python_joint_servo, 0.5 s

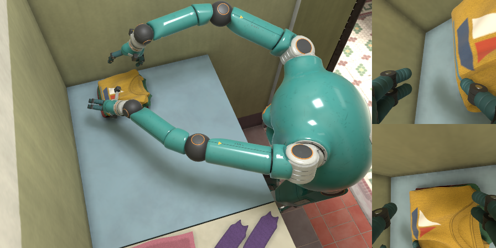R joints 131 45 -102 54 -88 69 16, 760 -203 180, 48 -18 -86, -83 -41 -38, 100, tips 0 -59 146, 12 58 146, -12 58 147. L joints 110 23 -80 35 -102 29 -125, 837 -28 91, 74 -37 -56, -67 -33 -67, 65, tips 0 44 146, 12 -37 146, -12 -38 146. Torso joints 396. Base. Camera 345 819 1340, 9 -54 -84, -99 -14 -2
right.servo_j([2.279, 0.793, -1.785, 0.943, -1.537, 1.205, 0.276])
right.gripper.move(0.100)
right.move_thumb(0.000, -0.059, 0.146)
right.move_index(0.012, 0.058, 0.146)
right.move_middle(-0.012, 0.058, 0.147)
left.servo_j([1.928, 0.409, -1.400, 0.616, -1.783, 0.498, -2.186])
left.gripper.move(0.065)
left.move_thumb(0.000, 0.044, 0.146)
left.move_index(0.012, -0.037, 0.146)
left.move_middle(-0.012, -0.038, 0.146)
torso.move(0.396)
base.move(0.000, 0.000, 0.000)

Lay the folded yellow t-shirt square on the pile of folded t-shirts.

right.move_thumb(0.000, -0.059, 0.145)
right.move_index(0.012, 0.058, 0.147)
left.servo_j([1.962, 0.445, -1.410, 0.680, -1.802, 0.538, -2.138])
left.gripper.move(0.070)
left.move_thumb(0.000, 0.048, 0.145)
left.move_index(0.012, -0.038, 0.146)
